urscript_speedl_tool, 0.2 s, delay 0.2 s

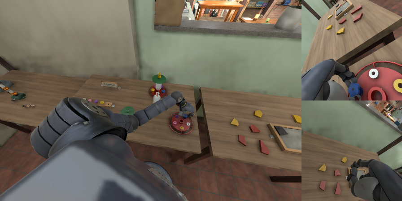R 534 265 113, 0 100 0, 66 0 75, 0, tips 33 78 94, 29 110 122, 5 40 64, -10 38 58, -22 37 54. L 258 656 370, 0 100 0, -100 0 3, 22, tips 15 -27 124, 24 -65 125, 6 -65 124, -10 -43 56, -22 -42 51. Base. Head 41 52. Camera 1505, 0 79 62, 100 0 0

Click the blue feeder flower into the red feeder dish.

speedl(in_tool([0.000, 0.000, 0.000, 0.00, 0.00, 0.00]), a=5) # right
rq_move(255) # right
set_thumb([0.000, 0.000, 0.000]) # right
set_index([0.000, 0.000, 0.000]) # right
set_middle([0.000, 0.000, 0.000]) # right
set_ring([0.000, 0.000, 0.000]) # right
set_little([0.000, 0.000, 0.000]) # right
speedl(in_tool([0.000, 0.002, 0.033, 0.00, 0.00, 0.00]), a=5) # left
rq_move(241) # left
set_thumb([0.000, -0.005, -0.003]) # left
set_index([0.003, 0.007, -0.001]) # left
set_middle([-0.003, 0.007, -0.001]) # left
set_ring([0.000, 0.000, 0.000]) # left
set_little([0.000, 0.000, 0.000]) # left
set_base([0.000, 0.000, 0.00])
set_head([0.00, 0.00])
